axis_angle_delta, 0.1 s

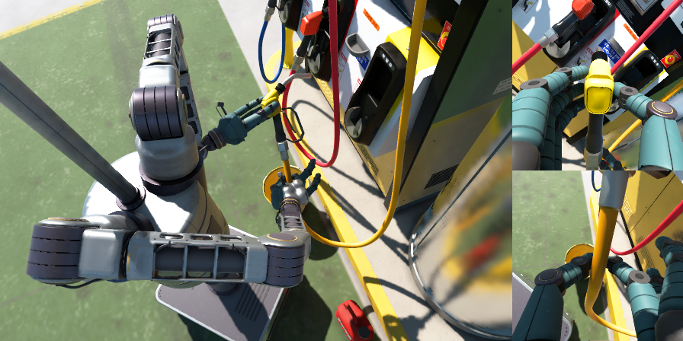R 222 458 762, -38 71 -59, 80 58 18, 0, tips 0 -15 232, 37 124 232, 0 6 234, -37 124 232. L 87 622 1018, 52 86 -3, 62 -35 71, 48, tips 0 41 231, 37 -29 234, 0 -35 235, -37 -30 235. Camera 612 -152 2184, -33 36 -87, 89 43 -16

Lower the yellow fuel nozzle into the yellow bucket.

right position: -0.3 -2.4 1.2; rotation: -0.77 0.17 0.61 5.7; thumb: 0.0 2.3 -1.1; index: 0.0 0.0 0.0; middle: 0.0 -3.2 -1.8; ring: 0.0 0.1 0.0
left position: -2.8 1.2 -1.0; rotation: -0.93 -0.15 0.34 8.7; gripper: 3.3; thumb: 0.0 -2.2 -0.7; index: 0.0 1.1 -0.3; middle: 0.0 1.3 -0.4; ring: 0.0 1.5 -0.4
